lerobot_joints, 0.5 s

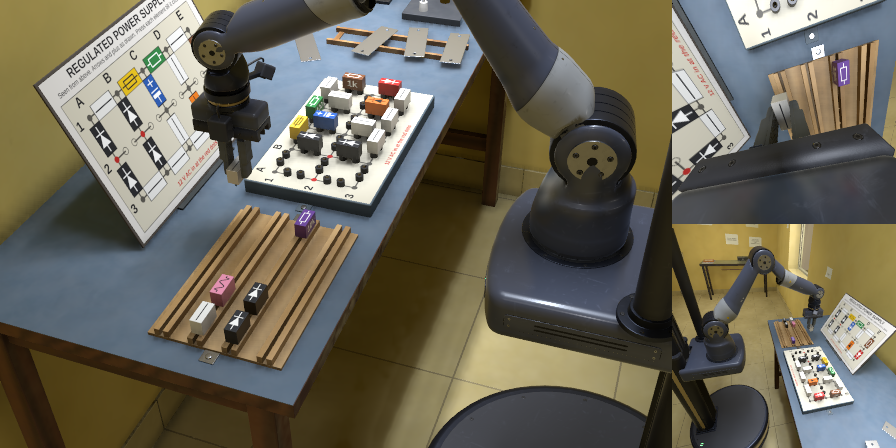R joints -7 46 69 0 65 99, 590 68 103, 0 0 -100, -100 2 0, 19. Torso joints 520. Base. Camera 6 1090 909, 30 -72 -62, -94 -35 -4
{"j1.pos": -7.4, "j2.pos": 45.7, "j3.pos": 68.7, "j4.pos": -0.3, "j5.pos": 65.5, "j6.pos": 98.5, "grip.pos": 17, "t1.pos": 520.3, "forward.pos": 0.0, "left.pos": 0.0, "turn_left.pos": 0.0}

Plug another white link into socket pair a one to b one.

{"j1.pos": 6.1, "j2.pos": 45.5, "j3.pos": 69.7, "j4.pos": -0.3, "j5.pos": 64.8, "j6.pos": 85.0, "grip.pos": 9, "t1.pos": 520.3, "forward.pos": 0.0, "left.pos": 0.0, "turn_left.pos": 0.0}
